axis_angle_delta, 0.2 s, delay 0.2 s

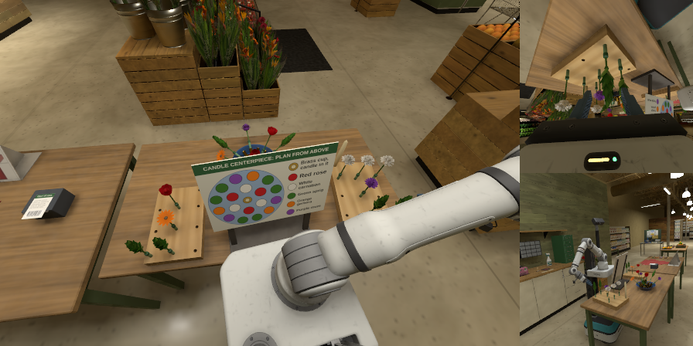R 179 -496 200, 54 46 -70, -65 76 0, 54. Base. Head -14 54. Camera -5 133 830, 57 -14 -81, -24 -97 0

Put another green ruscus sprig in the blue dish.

position: 0.2 0.5 -0.4
